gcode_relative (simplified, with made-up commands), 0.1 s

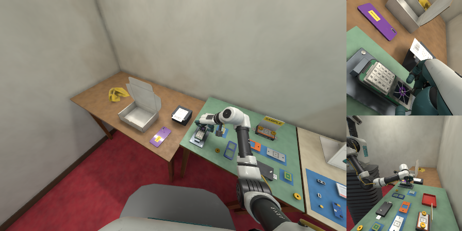R 516 -142 33, 13 -6 -99, 45 89 0, 28, tips 15 17 108, 16 77 110, 6 43 74, -10 40 65, -21 39 59. Base. Camera 80 4 629, 66 7 -75, 10 -100 0

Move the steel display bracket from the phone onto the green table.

G91 G1 X0.0 Y0.0 Z0.0 A0.0 B0.0 C0.0 S19.6
M100 (thumb) 0.5 2.3 -0.6
M100 (index) 0.6 -2.7 -0.6
M100 (middle) 0.0 0.0 -1.1
M100 (ring) 0.0 -0.1 -1.3
M100 (little) 0.7 0.0 -1.1
